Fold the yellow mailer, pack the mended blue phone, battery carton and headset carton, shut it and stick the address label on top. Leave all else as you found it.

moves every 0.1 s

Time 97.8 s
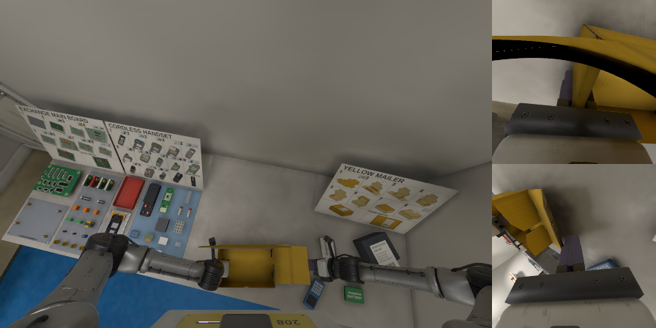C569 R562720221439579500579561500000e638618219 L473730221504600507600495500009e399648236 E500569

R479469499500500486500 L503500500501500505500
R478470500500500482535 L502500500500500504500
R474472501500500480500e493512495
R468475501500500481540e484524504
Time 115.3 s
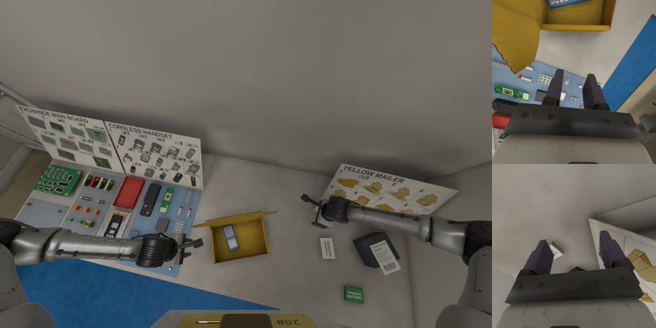C569 R580710267500600501538500593078e636610240 L445693239524597500500500400035e363606243 E500569

R533503453500493500500e519482472
R532502453500494500500
R531502452499495500500
R531502452499495500500
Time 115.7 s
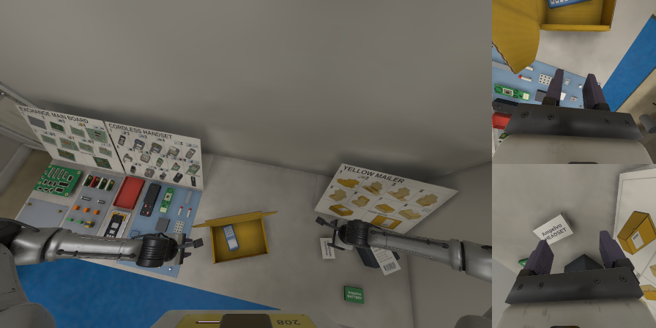C569 R593711248500600500529500596078e643603228 L445693239524597500500500400035e363606243 E500569

R530502452500495500500
R530502451500496500500
R529502451500496500500
R530502452500496500500
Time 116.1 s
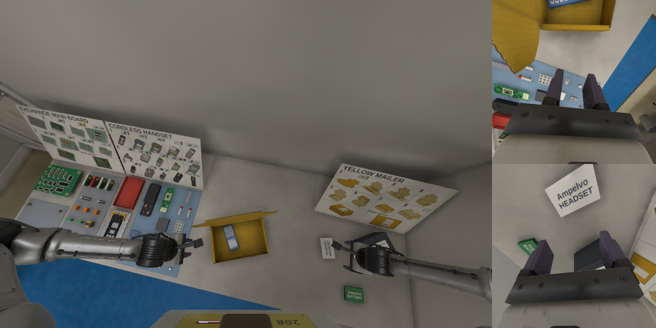C569 R606712228500600500523500597078e648596217 L445693239524597500500500400035e363606243 E500569

R529502451500496500500
R529502451500497500500
R528502451500497500500
R528501451500497500500
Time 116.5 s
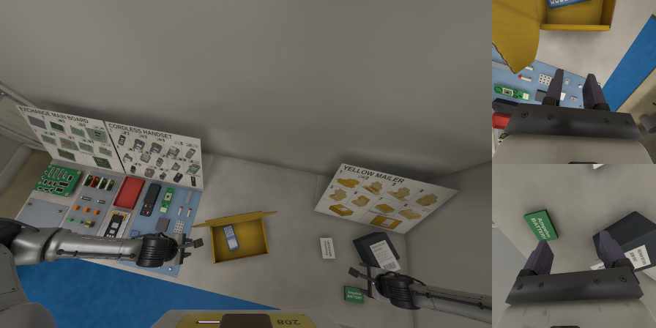C569 R618712208499600501518500598078e650591209 L445693239524597500500500400035e363606243 E500569

R526501453500497500500
R524501458500497499500
R515501472
R507501486500499500500
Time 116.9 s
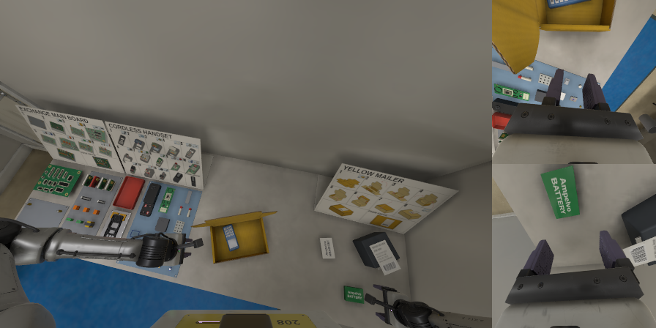C569 R627713191500600500515500599078e650589205 L445693239524597500500500400035e363606243 E500569

R502501496
hold
hold
R500500501
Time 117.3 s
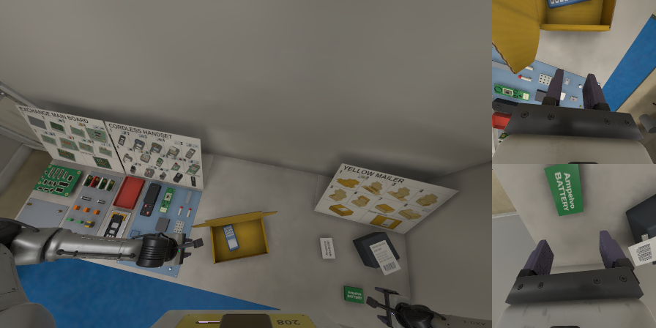C569 R627713190500600501514500599078e650590205 L445693239524597500500500400035e363606243 E500569

hold
hold
R481509503
R463520506e492531509
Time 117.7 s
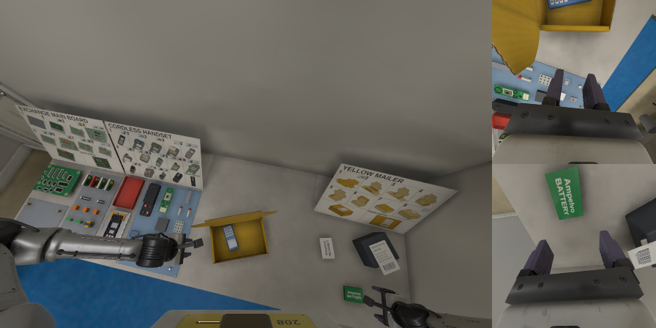C569 R623715191500600501514500599078e650591205 L445693239524597500500500400035e363606243 E500569

R458532506
R470539505500501500500
R485538501
R494533500
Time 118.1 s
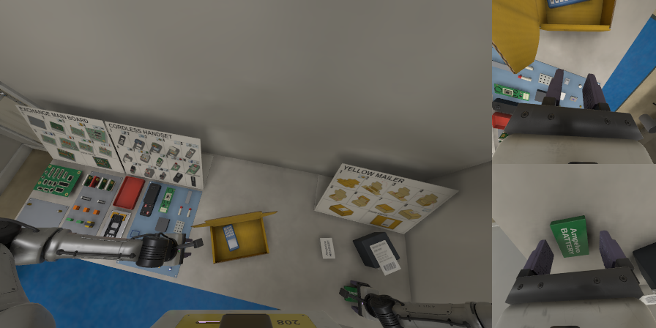C569 R612730192500600500515500599078e644608208 L445693239524597500500500400035e363606243 E500569

R500519500
hold
hold
R500499500500500500468
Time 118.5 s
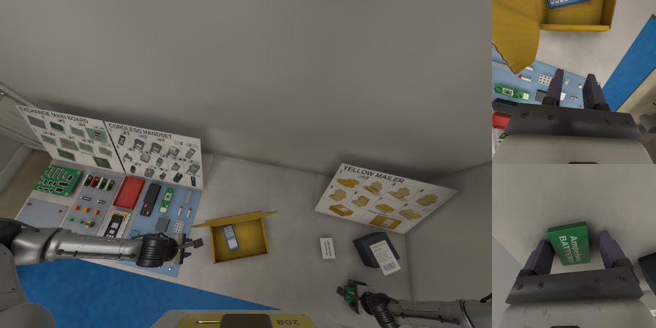C569 R612733192500600500515500599078e642613208 L445693239524597500500500400035e363606243 E500569

hold
hold
hold
hold
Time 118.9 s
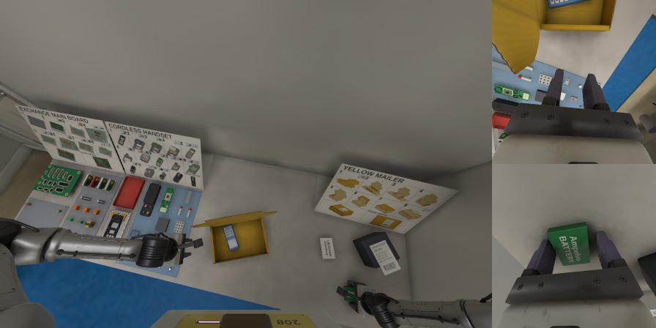C569 R612733192500600501515500599066e642612208 L445693239524597500500500400035e363606243 E500569

hold
hold
hold
hold
hold
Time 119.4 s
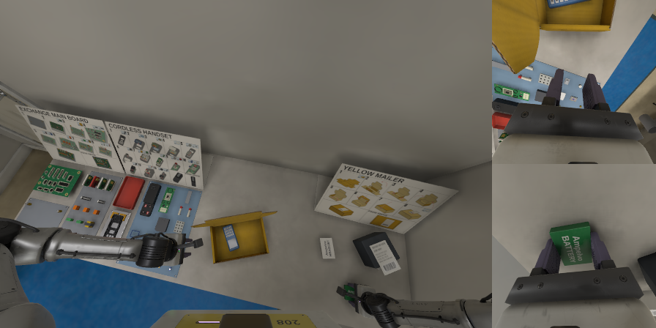C569 R612733192500600501515500599051e642612208 L445693239524597500500500400035e363606243 E500569

R499482500500502500492
R497465501500505500500
R488460506499510500500
R474469513500515500500
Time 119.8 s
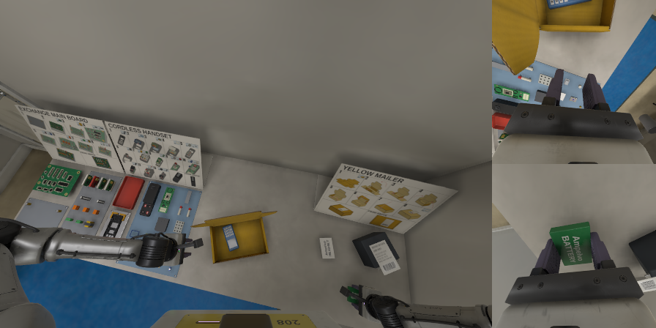C569 R609721194500600500525500597051e646604208 L445693239524597500500500400035e363606243 E500569

R461477518500516500500
R456481520500515500500
R454484521500513500500e495512510
R453487521500513500500e492518512
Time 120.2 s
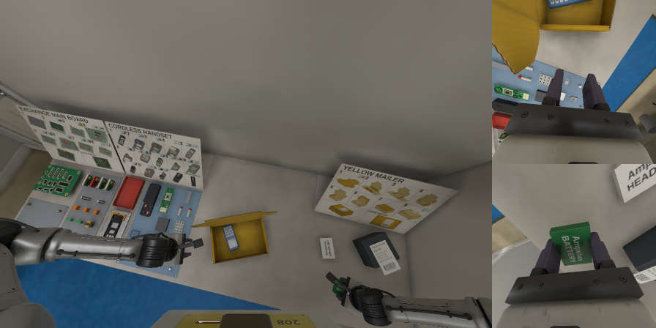C569 R591713202500600500545500590051e645605210 L445693239524597500500500400035e363606243 E500569

R452490522500512500500
R453492521500511500500
R453493522500511500500
R453494522500511500500
